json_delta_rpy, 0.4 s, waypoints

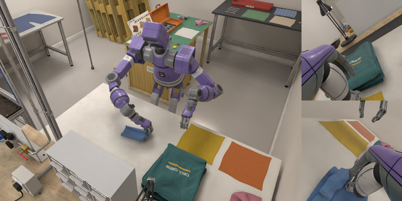R 534 89 868, -1 15 -99, -10 98 15, 1, tips 17 42 122, 21 58 125, 4 58 125, -12 53 121. L 470 318 962, 34 0 -94, -94 1 -34, 34, tips 14 -23 124, 21 -72 126, 4 -71 126, -13 -72 122. Base. Camera 1461 535 2067, -68 -31 -67, -40 92 -2

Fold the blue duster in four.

{"right": {"position": {"x": 3.6, "y": -38.6, "z": 20.8}, "rotation": {"roll": 7.8, "pitch": 1.2, "yaw": 0.5}, "grip": 0.00, "thumb": {"thumb_x": -0.1, "thumb_y": 7.2, "thumb_z": -3.1}, "index": {"index_x": -1.3, "index_y": -7.8, "index_z": -3.1}, "middle": {"middle_x": 0.2, "middle_y": -2.7, "middle_z": -1.5}, "ring": {"ring_x": 0.0, "ring_y": 0.6, "ring_z": 0.0}}, "left": {"position": {"x": -0.2, "y": 0.4, "z": -0.3}, "rotation": {"roll": 0.1, "pitch": 0.4, "yaw": -0.4}, "thumb": {"thumb_x": 0.1, "thumb_y": 0.2, "thumb_z": 0.0}, "index": {"index_x": -0.1, "index_y": 0.9, "index_z": 0.0}, "middle": {"middle_x": 0.1, "middle_y": 0.9, "middle_z": -0.1}, "ring": {"ring_x": 0.0, "ring_y": 0.4, "ring_z": -0.1}}, "base": {"forward": -0.1, "left": 0.1, "turn_left": 0.0}}
